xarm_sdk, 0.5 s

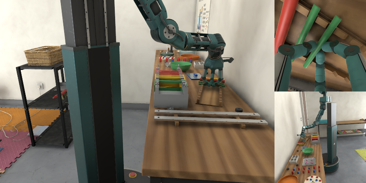R 215 490 31, -6 12 -99, 41 -90 -14, 11, tips 0 -17 153, 11 6 150, -11 6 150. Base. Camera 679 -504 355, -67 66 -33, 70 71 -1
arm.set_servo_cartesian([214.8, 490.4, 31.4, -172.1, 0.0, 24.7])
arm.set_gripper_position(62)
arm.move_thumb(0.0, -16.8, 152.7)
arm.move_index(10.6, 6.1, 149.7)
arm.move_middle(-10.5, 6.1, 150.1)
base.move(0.0, 0.0, 0.0)

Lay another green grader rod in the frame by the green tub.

arm.set_servo_cartesian([207.6, 456.3, 72.6, -172.8, 0.2, 26.4])
arm.set_gripper_position(0)
arm.move_thumb(0.0, -4.3, 146.8)
arm.move_index(1.9, 1.0, 144.5)
arm.move_middle(-1.7, 0.9, 144.9)
base.move(-0.3, 0.0, 0.0)
